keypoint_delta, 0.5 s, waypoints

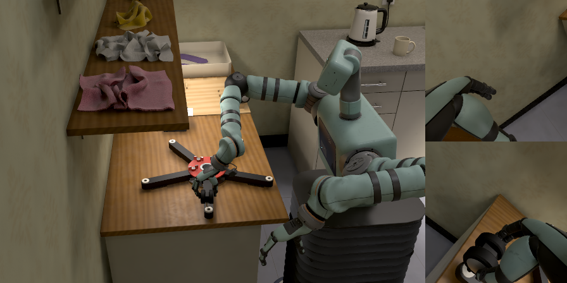R -23 1011 1251, 6 100 -7, -100 6 0, 38, tips 13 12 105, 20 62 105, 6 62 105. L 166 812 776, 0 100 0, 97 0 25, 81, tips 13 10 103, 18 -89 104, 3 -90 105. Base. Camera 1123, 0 54 84, 100 0 0

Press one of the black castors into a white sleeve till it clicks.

R507504481483501523512498522t502528493i499486497m499486495 L501500499498501501498500502t500500500i500500500m500500500 B500500500
